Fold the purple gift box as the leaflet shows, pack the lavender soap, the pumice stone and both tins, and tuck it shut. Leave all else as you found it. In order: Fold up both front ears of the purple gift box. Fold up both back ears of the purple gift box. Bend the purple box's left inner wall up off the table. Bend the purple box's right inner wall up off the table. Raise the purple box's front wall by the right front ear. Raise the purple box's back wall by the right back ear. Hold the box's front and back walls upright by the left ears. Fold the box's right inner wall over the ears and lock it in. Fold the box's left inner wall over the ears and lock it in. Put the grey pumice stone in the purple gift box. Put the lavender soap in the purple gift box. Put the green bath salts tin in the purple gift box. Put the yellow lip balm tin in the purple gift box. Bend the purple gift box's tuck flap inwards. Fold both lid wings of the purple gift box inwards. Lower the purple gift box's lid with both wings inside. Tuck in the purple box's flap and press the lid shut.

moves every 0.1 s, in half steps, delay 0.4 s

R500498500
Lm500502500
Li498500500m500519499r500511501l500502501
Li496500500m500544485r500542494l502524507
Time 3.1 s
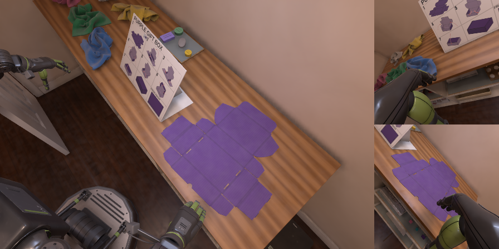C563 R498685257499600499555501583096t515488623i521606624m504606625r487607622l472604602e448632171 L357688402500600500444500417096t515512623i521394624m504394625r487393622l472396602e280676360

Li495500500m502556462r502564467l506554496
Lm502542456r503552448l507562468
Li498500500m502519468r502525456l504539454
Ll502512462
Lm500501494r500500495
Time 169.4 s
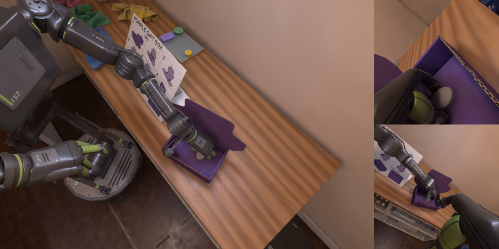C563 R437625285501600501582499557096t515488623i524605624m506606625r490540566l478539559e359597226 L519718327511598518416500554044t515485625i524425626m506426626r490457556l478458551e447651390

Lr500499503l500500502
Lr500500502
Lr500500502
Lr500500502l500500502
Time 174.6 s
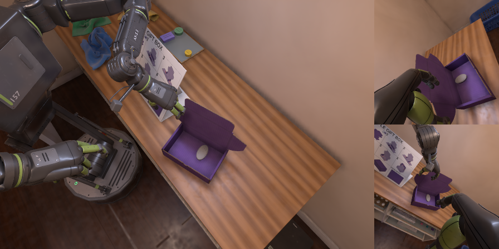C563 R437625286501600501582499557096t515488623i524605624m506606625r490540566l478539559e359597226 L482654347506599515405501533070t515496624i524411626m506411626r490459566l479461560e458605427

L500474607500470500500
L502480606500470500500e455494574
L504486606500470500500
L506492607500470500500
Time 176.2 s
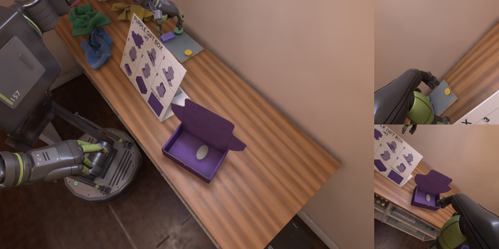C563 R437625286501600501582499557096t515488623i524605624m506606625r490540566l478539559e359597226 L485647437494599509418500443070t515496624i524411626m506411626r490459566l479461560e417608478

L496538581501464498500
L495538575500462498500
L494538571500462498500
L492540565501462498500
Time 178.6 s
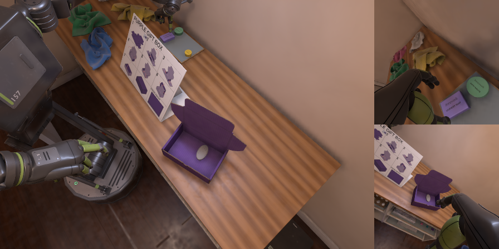C563 R437625286501600501582499557096t515488623i524605624m506606625r490540566l478539559e359598226 L473699504494600497555501417070t515496624i524411626m506411626r490459566l479461560e422616475

L501538496498502500500t500491500i499502500m500504499r500500499l500500498
L503552493499504502500t500496501i499500500m500501500r500501500l500500499
L503552495t500493500i500503500m500504500r500500499l500500499
L500546498t500504500i500501500m500499500r500500501l500500501
L498540499
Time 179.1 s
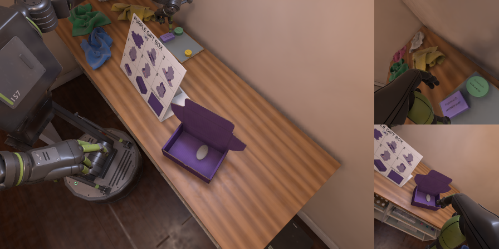C563 R437625286501600501582499557096t515488623i524605624m506606625r490540566l478539559e359598226 L473700504494600496555500417069t515495624i524411626m506411626r490459566l479461560e423616475

L498528499
L498512499
hold
hold
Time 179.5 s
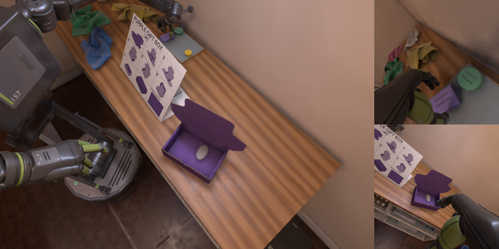C563 R437625286501600501582499557096t515488623i524605624m506606625r490540566l478539559e359598226 L474712503492600496554500416060t515489625i524413626m506414625r490460565l479461559e428622470

Lt500496500i500503500m500505500
hold
Lt500496500i500504500m500505500
Lt500496500i500504500m500505500
Lt500496500i500504500m500505500
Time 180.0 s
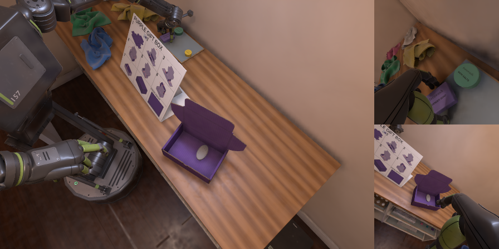C563 R437625286501600501582499557096t515488623i524605624m506606625r490540566l478539559e359598226 L474716503493600496554500416066t515493625i523413626m506412625r490460566l479461560e429624469

Lt500496500i500504500m500505500
Lt500496500i500505500m500505500
Lt500496500i500505500m500505500
Lt500496500i500505500m500505500
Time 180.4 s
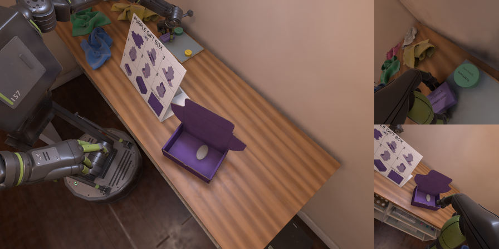C563 R437625286501600501582499557096t515488623i524605624m506606625r490540566l478539559e359598226 L474716503493600496554500416055t515488625i523418626m506419625r490460566l479461560e429624469

Lt500501500i500506500m500499500
Lt500498500i500502500m500501500
Lt500492499i500503499m500504499r500500498l500500499
Lt501485498i500505499m500507499r500500497l501500497
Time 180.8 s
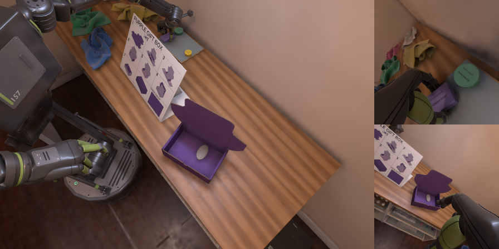C563 R437625286501600501582499557096t515488623i524605624m506606625r490540566l478539559e359598226 L474716503493600496554500416047t515485625i523423626m506424625r490460566l479461560e429624469

Lt501484497i500506498m500507498
L498480499t501484498i499508499m500508498r500500497l501499497
L498452499r500500497l501500497
L498448499
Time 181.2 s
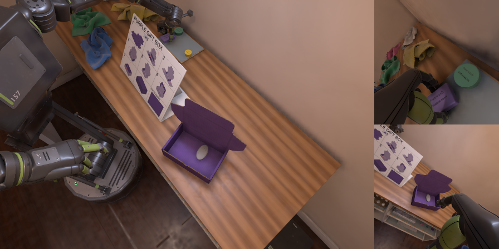C563 R437625286501600501582499557096t515488623i524605624m506606625r490540566l478539559e359598226 L474716503493600496554500416045t515485625i524425626m506425625r490460565l479461559e429624469

L498470499r500500497l500500498
hold
Lt501484497r500500497l500499498
hold
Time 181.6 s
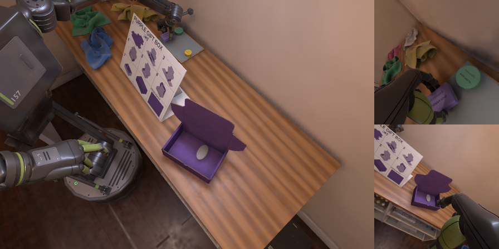C563 R437625286501600501582499557096t515488623i524605624m506606625r490540566l478539559e359598226 L474712503493600496554501416043t515484625i524425626m507425625r490460562l479460556e428622470

hold
Lr499499499l500499499
L495496497
hold
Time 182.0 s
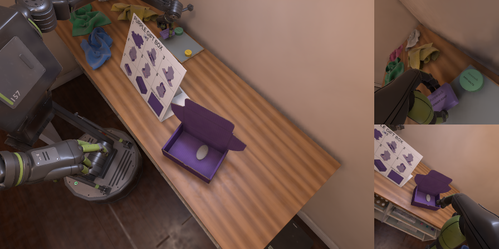C563 R437625286501600501582499557096t515488623i524605624m506606625r490540566l478539559e359598226 L474709503493600496554500416043t515484625i523425626m507425625r491460559l479460553e426620472

Lr500499499l500499499
hold
hold
L510470483500516500500r500498499
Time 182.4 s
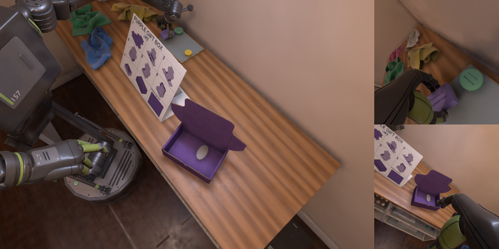C563 R437625286501600501582499557096t515488623i524605624m506606625r490540566l478539559e359598226 L474709503493600496554500416043t515484624i523425626m507425625r490459557l478459551e426620472

L521444468498532500500
L524434464498538500500
L524436464500538500500
L524438462500536500500
L524436460500536502500
L523436458500536502500
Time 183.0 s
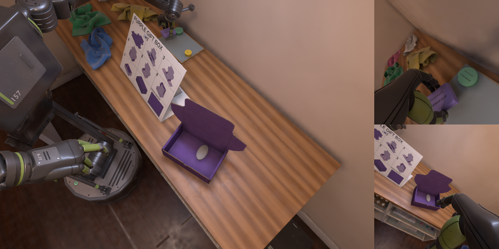C563 R437625286501600501582499557096t515488623i524605624m506606625r490540566l478539559e359598226 L476703500492600496543500410043t516484624i523425626m507425625r490457556l478458551e424617474

L520438452500538500500
L515440449500538500500
L514440443500536500500
L513442440498536500500
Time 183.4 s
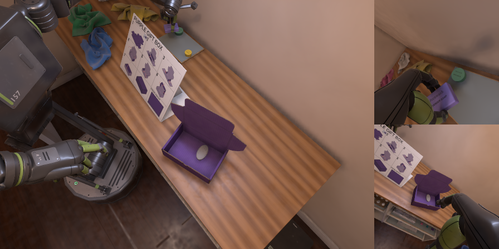C563 R437625286501600501582499557096t515488623i524605624m506606625r490540566l478539559e359598226 L482688491490600499513501401043t516484624i523425626m507425625r490457556l478458551e418613477

L510444436499538502500
L509444432500538502500
L506446429500536500500
L503446423500536500500
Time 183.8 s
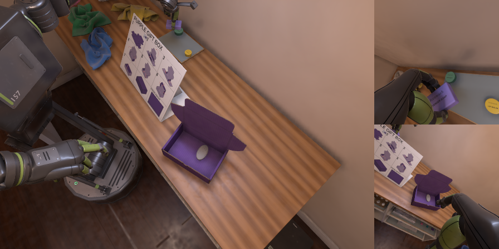C563 R437625286501600501582499557096t515488623i524605624m506606625r490540566l478539559e359598226 L486677481490600502488501401043t516484624i523425626m507425625r490457556l478458551e416612479

L502448420500538500500
L501450416500538500500e517488492
Re500494502 L497456415500536502500e522486489
L495458409500536502500
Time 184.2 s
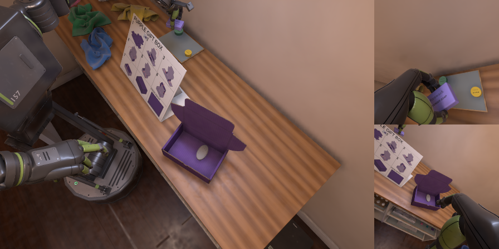C563 R437625286501600501582499557096t515488623i524605624m506606625r490540566l478539559e360598226 L488665467490599504461500408043t516484624i523425626m507425625r490457556l478458551e415610479

L493460407500536502500
L490460402500538500500
L489466400500538500500
L489470400500536502500e542484470
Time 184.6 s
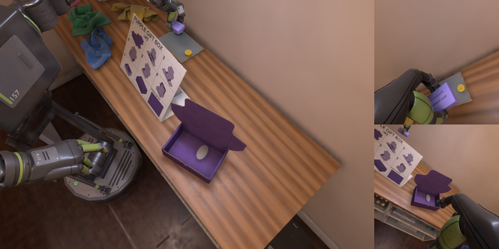C563 R437625286501600501582499557096t515488623i524605624m506606625r490540566l478539559e359597226 L489654447492599508434501425043t516484624i523425626m507425625r490457556l478458551e420608476

L489474398500536502500e545480465
L486478396500536502500e546482461
L486482394500536500500e548480452
L486488394500534500500
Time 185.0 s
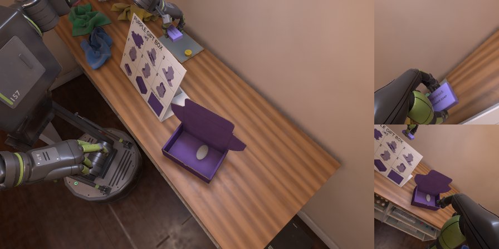C563 R437625286501600501582499557096t515488623i524605624m506606625r490540566l478539559e359597226 L487647425494599511416501446043t516484624i523425626m507425625r490457556l478458551e429606471

L486492394500534500500
L486500394500534502500
L486504396500534500500
L488510396500534500500
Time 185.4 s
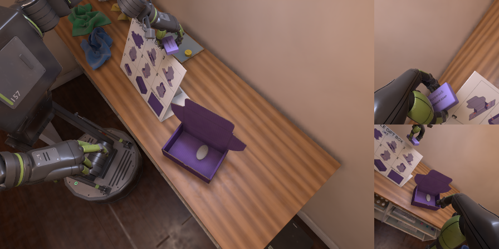C563 R437625286501600501582499557096t515488623i524605624m506606625r490540566l478539559e359597226 L485643403497599513404501471043t516484624i523425626m507425625r490457556l478458551e439601461

L491516397500534500500e538494432
L493524399502534500500
L494530403502534500500
L499540408500532500500
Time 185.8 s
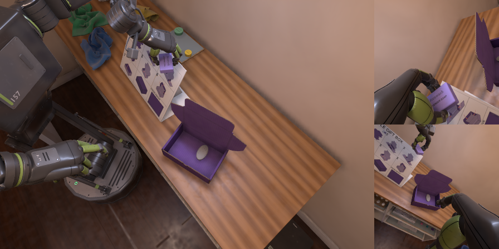C563 R437625286501600501582499557096t515488623i524605624m506606625r490540566l478539559e359597226 L482643380500599515400500496043t516484624i523425626m507425625r490457556l478458551e449601447

L506550410500532498500
L515558421501530498500
L522566427501528498500e514530445
L532574441501524498500e510532455
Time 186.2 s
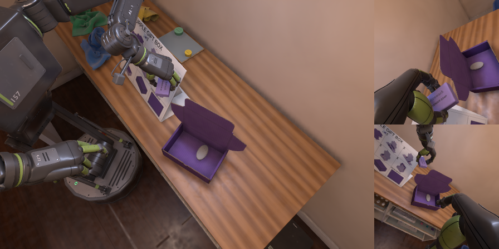C563 R437625286501600501582499557096t515488623i524605624m506606625r490540566l478539559e359597226 L481650358503599516402500522043t516483624i523425626m507425625r490457556l478458551e456602431

L541578456500520498500
L552582469500516498500
L560580484501512498500
L566578499501508498500
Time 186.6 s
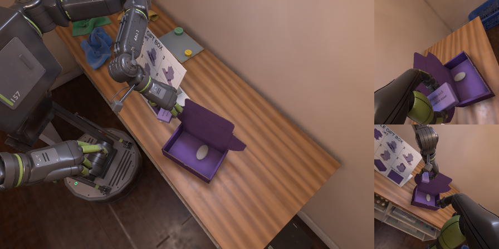C563 R437625285501600501582499557096t515488623i524605624m506606625r490540566l478539559e359597226 L485663340507598517409500542043t516483624i523425626m507425625r490457556l478458551e460609419

L566578509500506498500e498536482
L549584515
L526588515500500498500
L504592516
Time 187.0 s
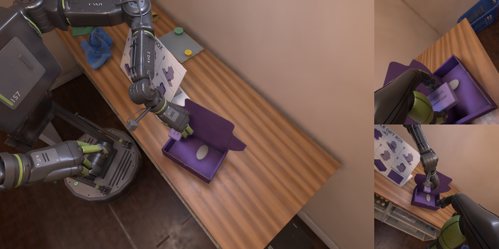C563 R437625285501600501582499557096t515488623i524605624m506606625r490540566l478539559e359597226 L497681333510598517415499552043t516483624i523425626m507425625r490457556l478458551e460619413

L491588516
L487576513500500498500e488540494
L490560510e491530490
L493542506
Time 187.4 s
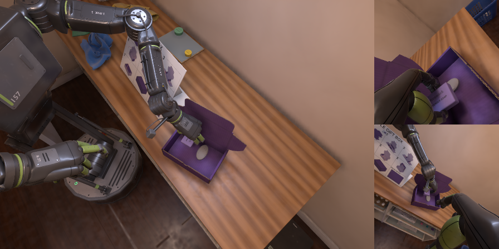C563 R437625285501600501582499557096t515488623i524605624m506606625r490540566l478539559e359597226 L505697335510598517416499554043t516483624i523425626m507425625r490457556l478458551e459625410

L497530505t501488498i500506499m499506498
Lt500496500i500502500m500502500
Lt500501500i500499500m500499500
Lt500503500i500496500m500497500
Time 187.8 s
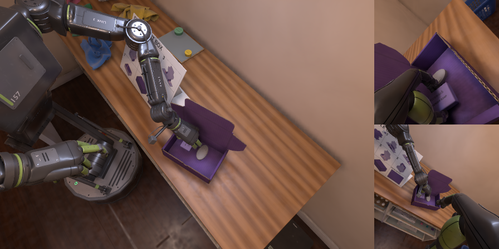C563 R437625285501600501582499557096t515488623i524605624m506606625r490540566l478539559e359597226 L503716337511598517416500554043t516483624i523425626m507425625r490457556l478458551e456636409

Lt500505500i500495500m500495500
Lt500506500i500493500m500493500r500502504l500502504
Lt500503500r500501503l500501503
Lt500500499i500498500m500497500r500502507l501502506
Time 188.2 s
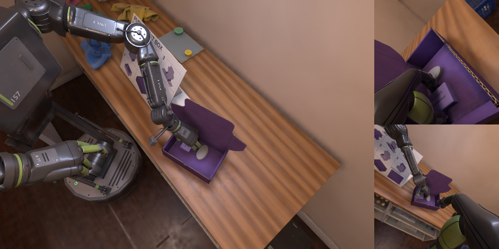C563 R437625285501600501582499557096t515488623i524605624m506606625r490540566l478539559e359597226 L503718337511598517416500554046t515485625i524424626m506424626r490457556l478458551e456637408

Lt500499500r500500504l500500503
Lt500499500r500500504l500500503
Lr500500502l500500502
Lr500500502
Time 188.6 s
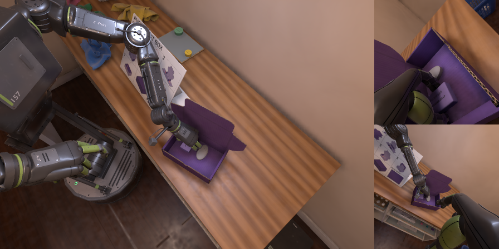C563 R437625285501600501582499557096t515488623i524605624m506606625r490540566l478539559e359597226 L503719337511598517416500554057t515490625i524418626m506418626r490458559l478460553e456637408

hold
Lr500500502l500500501
Lr500501501
L499498504r500501501
Ll501501501
L499498504
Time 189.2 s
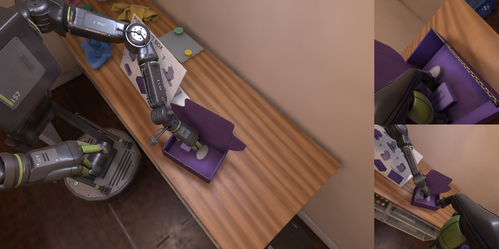C563 R437625285501600501582499557096t515488623i524605624m506606625r490540566l478539559e359597226 L503718337511598517416500554057t515489624i524418626m506417626r490459566l478460559e456637408

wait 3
L500474502
L500448500
L507422494
L510406490t500506500i500494500m500494500e515448501
